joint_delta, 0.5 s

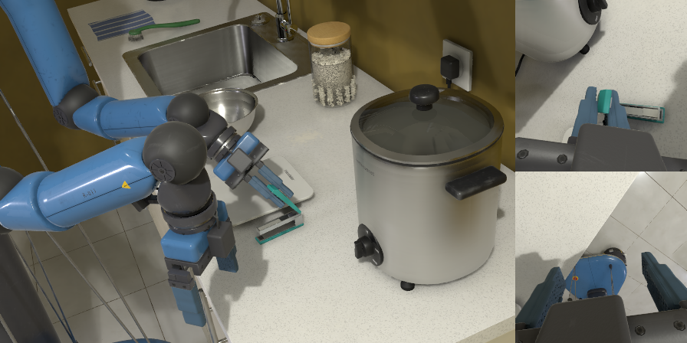R joints -5 34 80 0 -114 5, 617 -165 130, 0 0 -100, 0 -100 0, 94. L joints -11 1 103 -4 -54 -40, 604 122 73, 76 -10 -65, -54 -65 -54, 13. Torso joints 785. Camera 1003 -679 726, -40 73 -55, 91 38 -15

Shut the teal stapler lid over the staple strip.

R500500499500500500500 L466480490409560530487
